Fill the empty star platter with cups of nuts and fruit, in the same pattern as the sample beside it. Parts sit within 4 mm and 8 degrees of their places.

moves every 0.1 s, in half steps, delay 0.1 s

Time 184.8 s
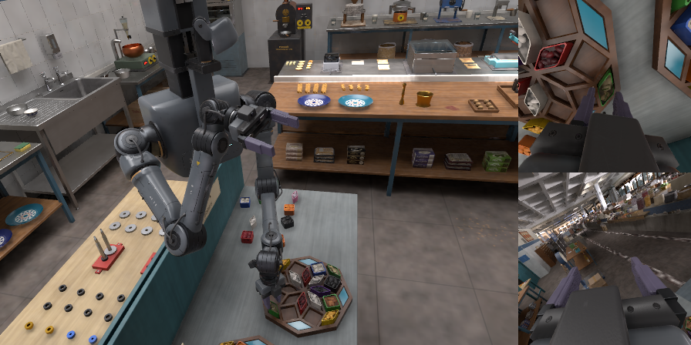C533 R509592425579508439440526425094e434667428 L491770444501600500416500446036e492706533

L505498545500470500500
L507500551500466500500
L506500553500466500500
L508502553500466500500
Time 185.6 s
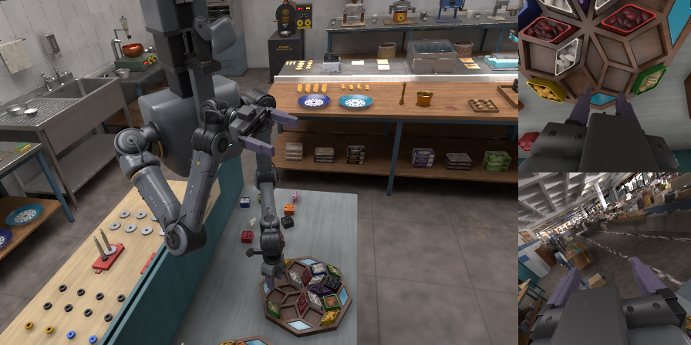C533 R509592425579508439440526425094e434667428 L494769466500600500452500412046e491709555

L507502551500466500500
L507502547502470500500
L506500539502474500500
L503500525500482500500
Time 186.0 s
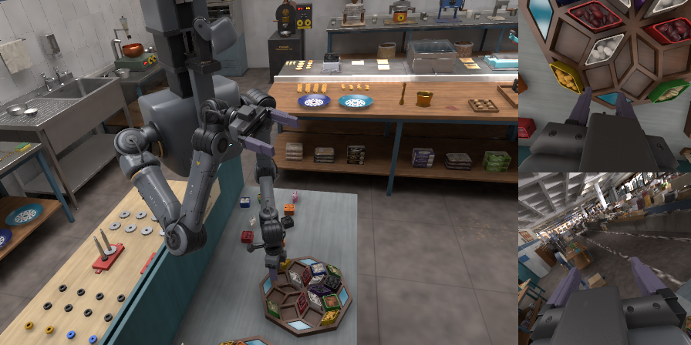C533 R509592425579508439440526425094e434667428 L495770476500600500475500403046e491709566

L503500512500492500500
hold
hold
hold
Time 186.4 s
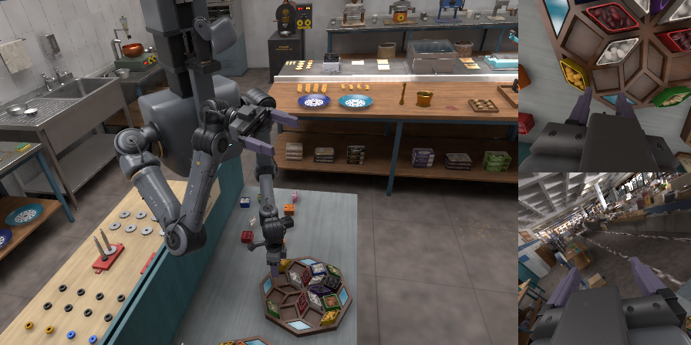C533 R509592425579508439440526425094e434667428 L496770479500600500481500402046e491708569

hold
B499501498
B496502494
B493504487
B489507480
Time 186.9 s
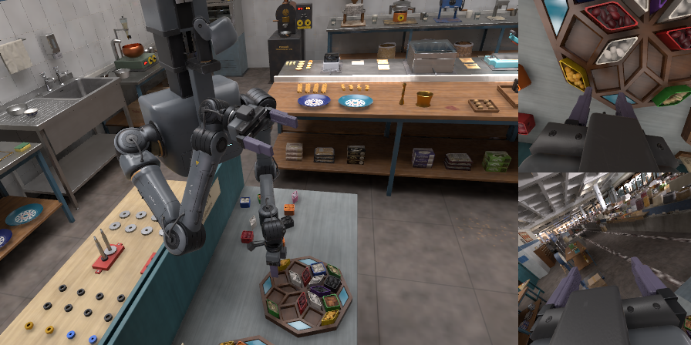C533 R508592425578508439439526425094e433667428 L495769479500600500480500402046e491708569

B486510473
B482512467
B479514461
B476516455
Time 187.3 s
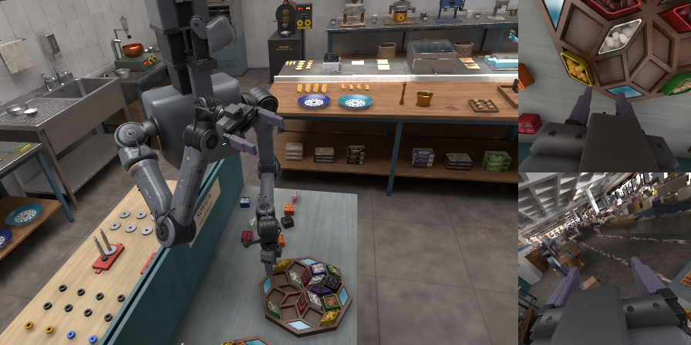C533 R499592427573508433433526430094e425667436 L491770482500600500472500404046e494708572

B474518450
B471521444
B468523439
B466524435
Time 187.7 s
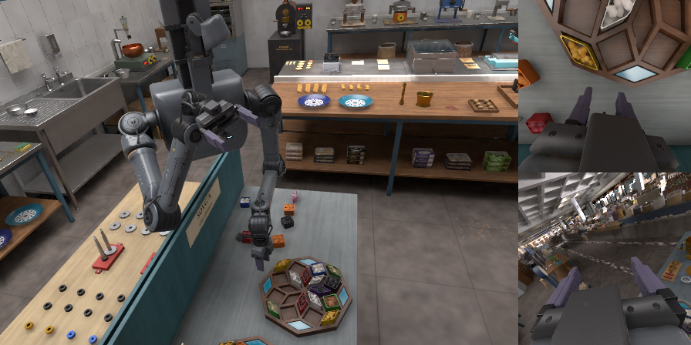C533 R480592433560508421422526443094e411667453 L482770489500600500456500410046e501708576

B464525431
L500500500 B462527428
B460529425
B460530422
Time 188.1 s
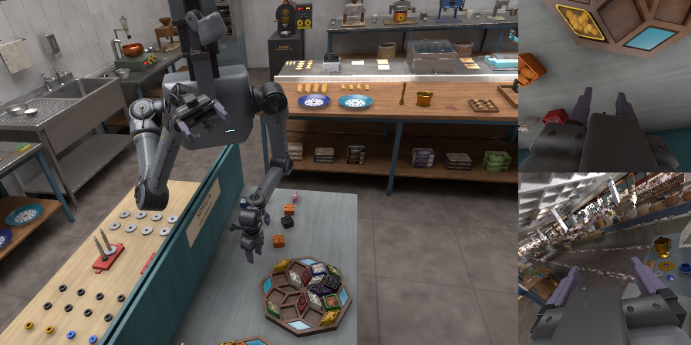C533 R462592444544508411413526459094e397667479 L474770498500600500440500420046e510708581

B459530420
B458531419
B457531418
B457531417
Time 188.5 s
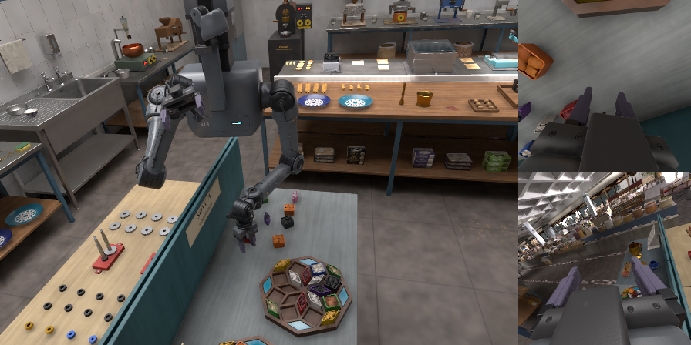C533 R440592465518508402405526485094e387667513 L466770514500600500420500440046e522708584

B458531418
B459531419
B459530421
B459529422
